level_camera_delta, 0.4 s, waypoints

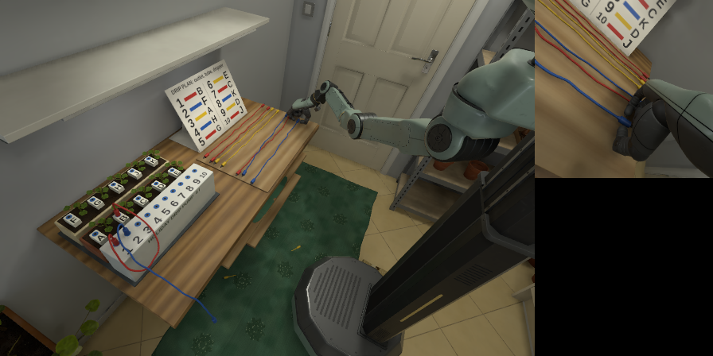R 239 807 1232, 4 100 6, -88 0 47, 13, tips 22 34 129, 23 79 130, 8 53 84, -13 50 75. Base. Camera 1613, 6 72 69, 100 -9 0

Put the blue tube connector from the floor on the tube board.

R499478500500500500501t500499500i500501500m500500504r500499504 B500500500
